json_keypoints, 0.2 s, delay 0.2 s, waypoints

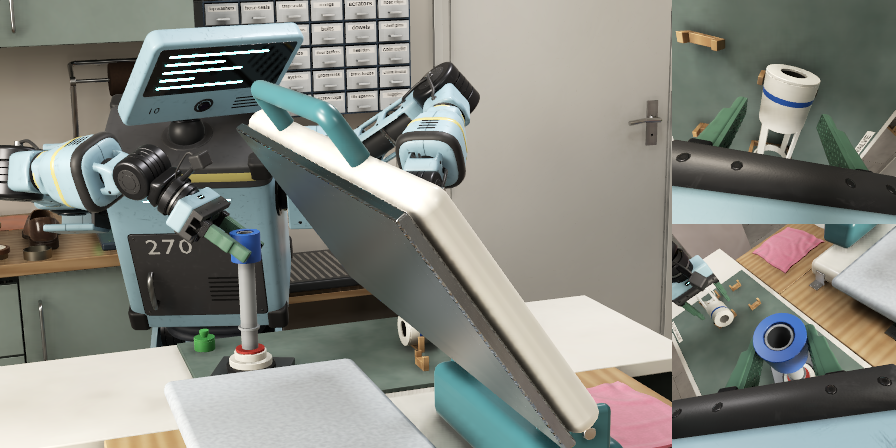R 606 169 219, 21 80 -56, 97 -25 0, 46. L 461 449 68, -3 6 -100, -95 -32 1, 81. Camera 2248 371 622, -98 -4 -22, -3 100 -3
{"right": {"points": [580.7, 73.1, 286.4, 574.3, 177.3, 218.8, 638.0, 160.6, 219.0]}, "left": {"points": [464.1, 441.9, 188.2, 412.9, 432.7, 69.0, 508.3, 464.7, 67.9]}}

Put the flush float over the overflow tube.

{"right": {"points": [582.1, 72.6, 227.3, 579.6, 175.4, 159.4, 633.7, 161.6, 159.5]}, "left": {"points": [461.5, 445.9, 154.0, 411.4, 436.0, 34.3, 506.7, 468.5, 34.1]}}
